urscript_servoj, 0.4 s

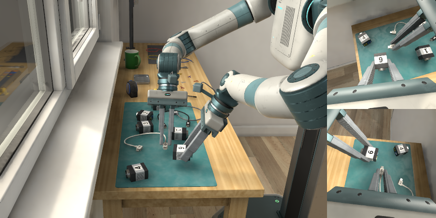R joints 60 7 -81 94 -118 67 -4, 534 195 49, 4 48 -87, 100 -7 1, 14. L joints 73 61 -110 140 27 -71 -94, 477 266 53, 48 -7 -87, -15 -99 -1, 44. Torso joints 750. Base. Camera 606 1150 611, -6 -91 -42, -100 5 3
servoj([1.0518, 0.1245, -1.4052, 1.6320, -2.0612, 1.1748, -0.0682]) # right
rq_move(226) # right
servoj([1.2785, 1.0625, -1.9231, 2.4401, 0.4654, -1.2348, -1.6479]) # left
rq_move(168) # left
set_torso([0.750])
set_base([0.000, 0.000, 0.0000])

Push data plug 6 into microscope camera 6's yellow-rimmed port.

servoj([1.1529, 0.0341, -1.3956, 1.3083, -1.6311, 1.2958, -0.9207]) # right
rq_move(255) # right
servoj([1.4764, 1.2245, -2.0821, 2.3147, 0.7672, -0.7230, -2.4646]) # left
rq_move(188) # left
set_base([0.000, 0.000, -0.0001])
